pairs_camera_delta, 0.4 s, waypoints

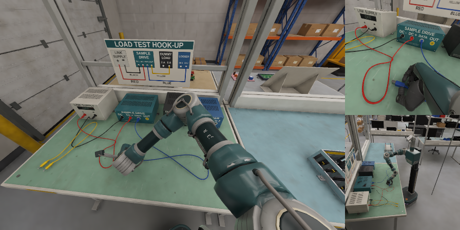R -284 232 638, -48 63 61, 6 -67 74, 8, tips 18 31 106, 18 63 108, 6 44 75, -10 40 66, -21 39 60. Base. Head -25 42. Camera 606, 0 -74 -67

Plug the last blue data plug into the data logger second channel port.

position x=+0 y=+9 z=+9 grip=+1 thumb thumb_x=+0 thumb_y=+0 thumb_z=+0 index index_x=+0 index_y=+0 index_z=+0 middle middle_x=+0 middle_y=+0 middle_z=+0 ring ring_x=+0 ring_y=+0 ring_z=+0 little little_x=+0 little_y=+0 little_z=+0 | base forward=+0 left=+0 turn_left=+0.0 | head pan=+0.1 tilt=+0.0
